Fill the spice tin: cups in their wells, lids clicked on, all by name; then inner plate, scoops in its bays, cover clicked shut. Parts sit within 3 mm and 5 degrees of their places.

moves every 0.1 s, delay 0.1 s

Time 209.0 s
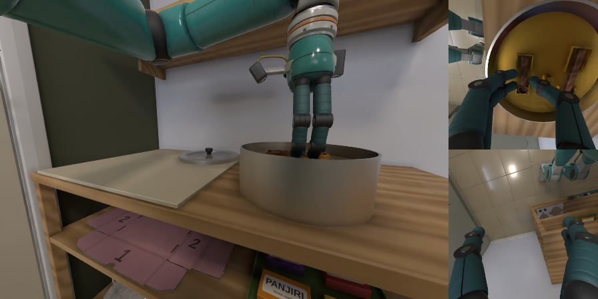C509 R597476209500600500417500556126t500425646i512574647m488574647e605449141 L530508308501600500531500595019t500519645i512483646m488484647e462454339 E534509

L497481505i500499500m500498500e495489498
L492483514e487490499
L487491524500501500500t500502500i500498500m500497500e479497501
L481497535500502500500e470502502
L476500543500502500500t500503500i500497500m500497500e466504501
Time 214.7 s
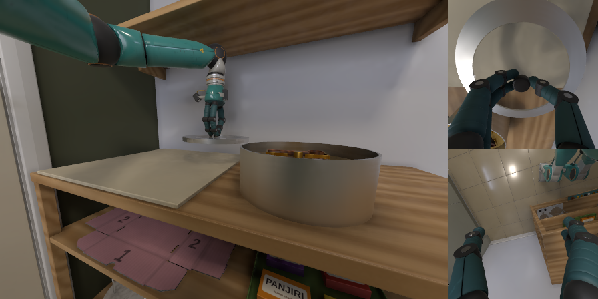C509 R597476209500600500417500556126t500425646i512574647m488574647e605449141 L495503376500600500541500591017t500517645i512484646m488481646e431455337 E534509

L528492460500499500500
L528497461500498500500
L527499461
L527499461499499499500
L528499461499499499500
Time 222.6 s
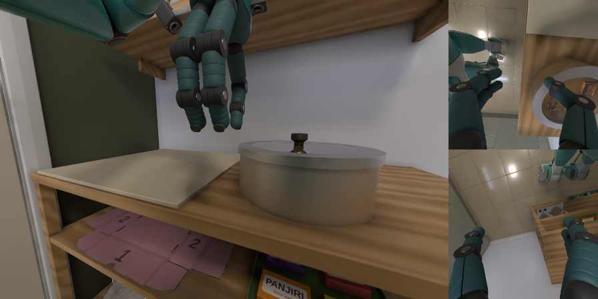C509 R597476209500600500417500556126t500425646i512574647m488574647e605449141 L500498294500600500536500593069t500544645i512457646m488457646e438445336 E534509

hold
hold
hold
hold
hold
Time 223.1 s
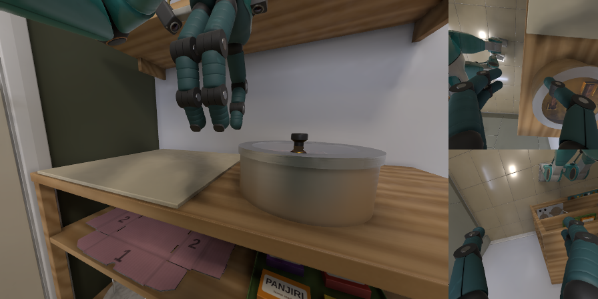C509 R597476209500600500417500556126t500425646i512574647m488574647e605449141 L500498294500600500536500593069t500544645i512457646m488457646e438445336 E534509

hold
hold
hold
hold
hold
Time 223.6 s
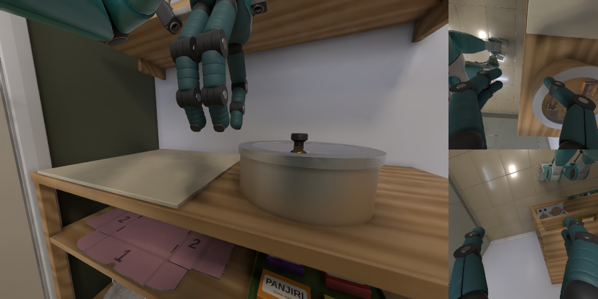C509 R597476209500600500417500556126t500425646i512574647m488574647e605449141 L500498294500600500536500593069t500544645i512457646m488457646e438445336 E534509

done
